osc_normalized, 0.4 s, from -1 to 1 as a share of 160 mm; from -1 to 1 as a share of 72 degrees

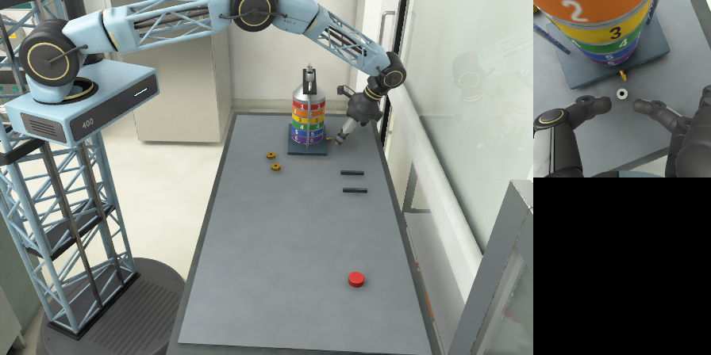R 659 539 39, -44 1 -90, 4 100 -1, 31, tips 0 -28 157, 30 125 157, 0 26 160, -30 125 157. Base. Camera 1009 -757 787, -36 74 -57, 90 43 -1

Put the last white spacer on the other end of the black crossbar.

[-0.069, -0.002, -0.153, 0.000, 0.000, 0.000, 0.59, 0.000, 0.000, 0.000, 0.000, 0.000, 0.000, 0.000, 0.000, 0.000, 0.000, 0.000, 0.000, 0.000, 0.000, 0.000]
